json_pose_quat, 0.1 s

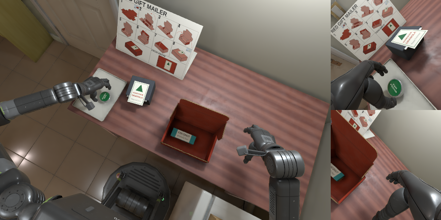R 487 -340 1128, -17 -1 -99, 96 22 -17, 96, tips 15 -12 123, 21 105 124, 4 106 126, -13 107 121, -28 104 102. L 461 328 964, 0 0 -100, -98 20 0, 70, tips 15 -4 125, 23 -89 126, 6 -89 125, -10 -41 66, -21 -39 60. Base. Camera 273 -99 1870, 26 12 -96, 44 -90 1
{"right": {"position": [0.487, -0.340, 1.128], "rotation": [0.064, -0.621, -0.779, 0.058], "gripper": 0.096, "thumb": [0.015, -0.012, 0.123], "index": [0.021, 0.105, 0.124], "middle": [0.004, 0.106, 0.126], "ring": [-0.013, 0.107, 0.121], "little": [-0.028, 0.104, 0.102]}, "left": {"position": [0.461, 0.328, 0.964], "rotation": [0.001, -0.633, 0.774, 0.000], "gripper": 0.070, "thumb": [0.015, -0.004, 0.125], "index": [0.023, -0.089, 0.126], "middle": [0.006, -0.089, 0.125], "ring": [-0.010, -0.041, 0.066], "little": [-0.021, -0.039, 0.060]}, "base": [0.000, 0.000, 0.000]}

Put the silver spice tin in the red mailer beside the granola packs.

{"right": {"position": [0.486, -0.340, 1.128]}, "left": {"position": [0.461, 0.332, 0.956], "rotation": [0.002, -0.633, 0.774, 0.001], "index": [0.023, -0.090, 0.126]}}
